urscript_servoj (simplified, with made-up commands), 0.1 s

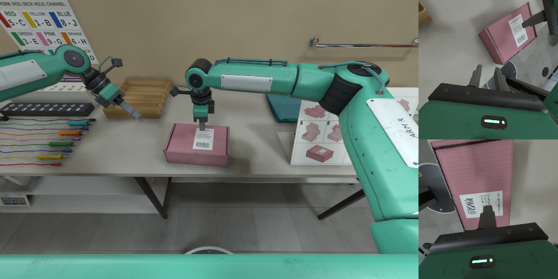R joints 97 14 -95 89 97 -87 -14, 581 28 125, 0 0 -100, 100 -2 0, 0. L joints 109 61 -105 101 123 -71 -10, 578 269 191, 1 -50 -86, -71 -61 35, 30. Torso joints 545. Base. Head 0 47. Camera 135 2 535, 68 0 -73, 0 -100 0
right: servoj([1.7001, 0.2384, -1.6578, 1.5554, 1.6890, -1.5129, -0.2394])
right: rq_move(255)
left: servoj([1.9047, 1.0629, -1.8290, 1.7675, 2.1495, -1.2406, -0.1768])
left: rq_move(186)
set_torso([0.545])
set_base([0.000, 0.000, 0.0000])
set_head([-0.0003, 0.8195])

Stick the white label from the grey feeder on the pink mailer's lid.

right: servoj([1.6814, 0.2521, -1.6811, 1.6054, 1.6694, -1.4825, -0.1656])
left: servoj([1.9067, 1.0625, -1.8281, 1.7661, 2.1510, -1.2435, -0.1765])
set_torso([0.543])
set_base([0.000, 0.000, -0.0001])
